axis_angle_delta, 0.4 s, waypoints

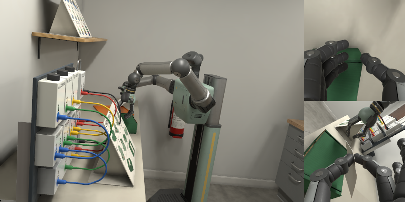R 480 -150 1054, 19 97 -12, 56 0 83, 0, tips 0 -9 144, 23 78 145, 0 4 147, -23 78 145. L 555 128 988, 18 -1 -98, 98 -6 18, 20, tips 0 20 145, 23 -18 146, 0 -18 146, -23 -18 147. Base. Camera 912 1725 1451, -31 -93 -21, -95 29 13

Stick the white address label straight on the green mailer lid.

right position: 2.6 7.1 -0.7; rotation: 0.19 -0.24 0.95 5.1; thumb: 0.0 0.6 -0.2; index: 0.0 0.0 0.0; middle: 0.0 -1.1 -0.6; ring: 0.0 0.1 0.0
left position: 3.0 -3.1 0.0; rotation: 0.07 -0.58 -0.81 0.5; gripper: 2.0; thumb: 0.0 0.0 0.1; index: 0.0 0.0 0.0; middle: 0.0 0.1 0.0; ring: 0.0 0.1 -0.1
base: 0.0 0.0 0.0
